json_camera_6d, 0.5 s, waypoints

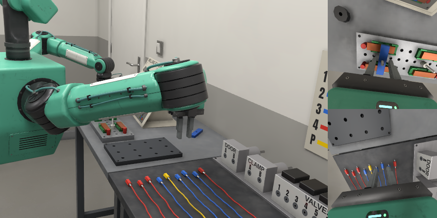R 68 86 1166, -6 96 29, 91 -7 41, 26. L -280 3 1612, -6 96 28, 40 28 -87, 36. Base. Camera 549, 6 -96 -29
{"right": {"position": [0.068, 0.086, 1.166], "rotation": [-0.408, -0.285, 0.867, 0.911, -0.066, 0.407], "gripper": 0.026}, "left": {"position": [-0.280, 0.003, 1.612], "rotation": [0.916, -0.059, 0.397, 0.397, 0.285, -0.873], "gripper": 0.036}, "base": [0.000, 0.000, 0.000]}

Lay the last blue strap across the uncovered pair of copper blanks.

{"right": {"position": [0.068, 0.086, 1.165], "rotation": [-0.408, -0.286, 0.867, 0.911, -0.066, 0.407], "gripper": 0.026}, "left": {"position": [-0.228, -0.024, 1.554], "rotation": [0.853, -0.099, 0.513, 0.519, 0.272, -0.810], "gripper": 0.076}, "base": [0.000, 0.000, 0.000]}
